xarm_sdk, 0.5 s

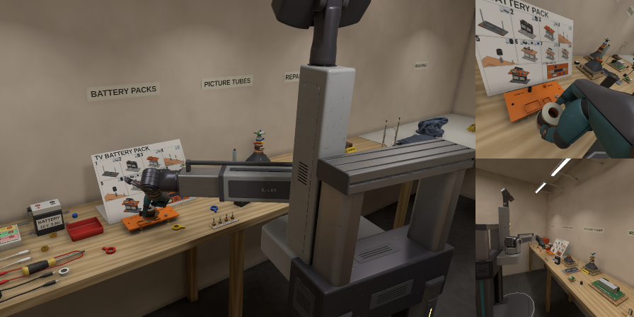R 494 495 920, 22 25 -94, 74 -67 -1, 20, tips 18 18 122, 14 73 123, 7 33 70, -8 28 65, -17 31 57. Base. Camera -748 727 1603, 84 -41 -35, -43 -90 2
arm.set_servo_cartesian([493.7, 495.4, 919.8, -179.7, -19.6, 47.4])
arm.set_gripper_position(182)
arm.move_thumb(18.4, 17.8, 121.9)
arm.move_index(14.2, 72.8, 122.8)
arm.move_middle(7.0, 32.7, 69.9)
arm.move_ring(-8.0, 28.3, 64.8)
arm.move_little(-17.0, 31.0, 56.7)
base.move(0.0, 0.0, 0.0)

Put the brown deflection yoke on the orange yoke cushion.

arm.set_servo_cartesian([545.9, 387.0, 959.7, -179.7, -19.7, 33.5])
arm.set_gripper_position(29)
arm.move_thumb(19.4, 50.2, 110.7)
arm.move_index(20.2, 39.8, 112.8)
arm.move_middle(7.0, 33.0, 69.4)
arm.move_ring(-8.0, 29.3, 62.8)
arm.move_little(-16.6, 31.0, 57.4)
base.move(-0.1, 0.0, 0.0)
